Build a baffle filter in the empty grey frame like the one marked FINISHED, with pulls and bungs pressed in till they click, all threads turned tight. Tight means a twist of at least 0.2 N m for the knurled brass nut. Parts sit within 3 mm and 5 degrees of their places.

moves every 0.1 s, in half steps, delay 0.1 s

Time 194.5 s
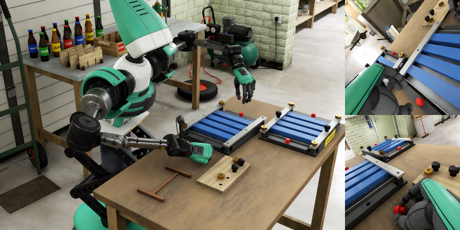C527 R525733617511566574599500485007t515531625i516562625m506544565r490542558l479540553e423674552 L573710693505600494457508590034t515478624i524429625m506429625r490460566l478461560e515673788

Rt500497500i499502500
Rt500496500i499504500
Rm500499503r500500502l500499503
Rm500499505l500499504
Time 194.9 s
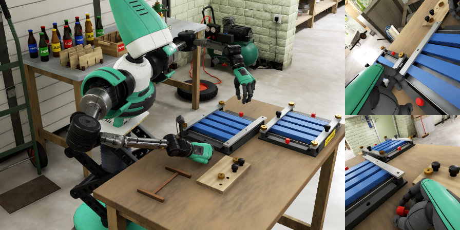C527 R525733617511566574599500485013t515527625i515565625m506544565r490542558l479540553e423674552 L573710693505600494457508590034t515478624i524429625m506429625r490460566l478461560e515673788

Ri500501500m500500504r500497504l500499502
Rm500501504r500498504l500500502
Rm500501503r500499505
Rm500500502l500500502
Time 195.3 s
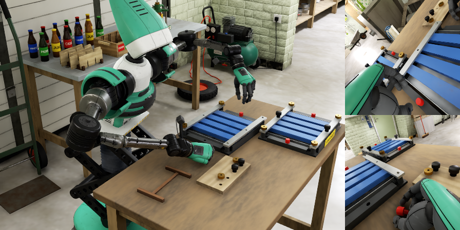C527 R525733617511566574599500485014t515527625i515567626m507544571r490540563l478539556e423674552 L573710693505600494457508590034t515478624i524429625m506429625r490460566l478461560e515673788

Rm500500502
Rl500500502
Rm500500502
Rl501500501
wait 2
R498500501491500500500t500498500i500502500e500498500
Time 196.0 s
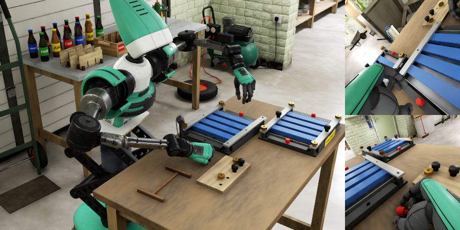C527 R525733617511566574599500485014t515527625i515567626m507544574r490540566l479539559e423674552 L573710693505600494457508590034t515478624i524429625m506429625r490460566l478461560e515673788

R498498501481498503500
R499496503473498505500i500501500
R500494504469500505500
R500494504466500504500
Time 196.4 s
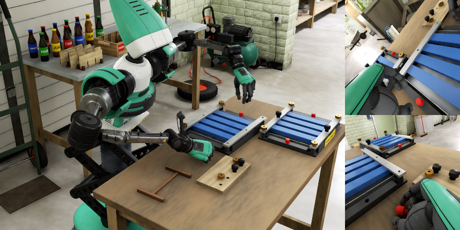C527 R524733617509577564599501486017t515525625i515569626m507544574r490540566l479539559e425672552 L573710693505600494457508590034t515478624i524429625m506429625r490460566l478461560e515673788

R502494504466500504500
R502496504466500504500
R501496506465500507500
R501496506465500507500
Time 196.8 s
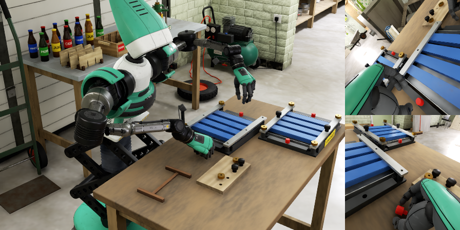C527 R525733617506592539599500485017t515525625i515569626m507544574r490540566l479539559e432668552 L573710693505600494457508590034t515478624i524429625m506429625r490460566l478461560e515673788

R501496506466500504500
R501496506466500504500
R501498506466500504500
R499500507467500506500
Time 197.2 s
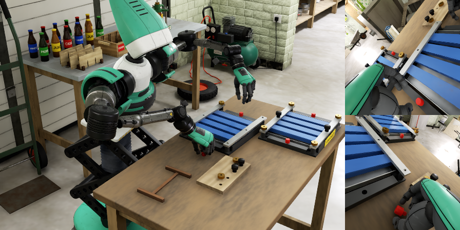C527 R525732617503598517599500485017t515525625i515569626m507544574r490540566l479539559e439665553 L573710693505600494457508590034t515478624i524429625m506429625r490460566l478461560e515673788

R499500507465500507500
R502498508464500505500
R502498508466500504500
R501500506466500504500e564472532
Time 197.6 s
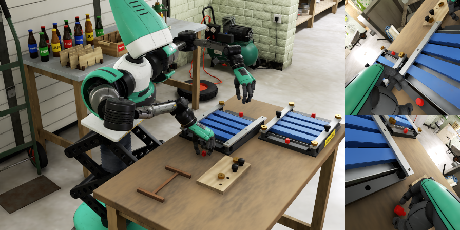C527 R525732617499600492599499485017t515525625i515569626m507544574r490540566l479539559e453660557 L573710693505600494457508590034t515478624i524429625m506429625r490460566l478461560e515673788

R501502506467500506500
R501502506467500506500
R499504507465500507500
R499504507464500505500
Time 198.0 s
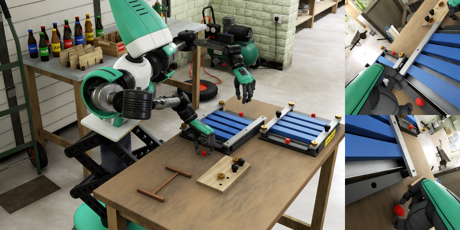C527 R525732617495594467599500485017t515525625i515569626m507544574r490540566l479539559e466655564 L573710693505600494457508590034t515478624i524429625m506429625r490460566l478461560e515673788

R501504506466500504500e559484553
R500504504473500505500
R500502504479500504500
R499502503488500502500
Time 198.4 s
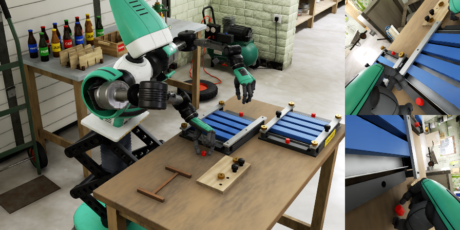C527 R525733618492584447599500485017t515525625i515569626m507544574r490540566l479539559e479652575 L573710694505600494457508590034t515478624i524429625m506429625r490460566l478461560e515673788

hold
hold
Rt500504500i500497500
Rt500509500i500491500
Rt500503500i500496500
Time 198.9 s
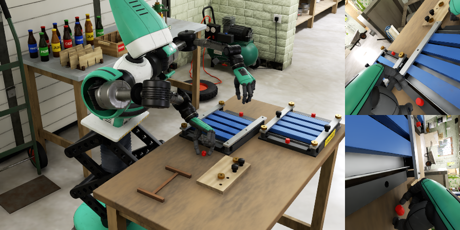C527 R525733618492582444599500485016t515525625i515568626m507544574r490540566l479539559e481652577 L573710693505600494457508590034t515478624i524429625m506429625r490460566l478461560e515673788

Rt501507498i501493498m500500499r500500499
Rt501509497i501492497m500500497r500500497l500500497
Rt501508498i501494498
Rm500500497r500500497
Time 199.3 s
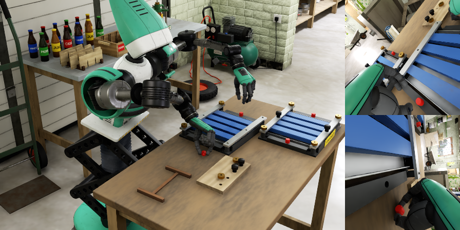C527 R525733618492582444599500485005t515532624i516561625m507544573r490540565l479539558e481652577 L573710693505600494457508590034t515478624i524429625m506429625r490460566l478461560e515673788

Ri501494499m500500497r500500497l501501498
Rm500500497r500500497l501501498
Rm500500497r500500497l500501498
Ri501493498m500500497r500500497l500500498
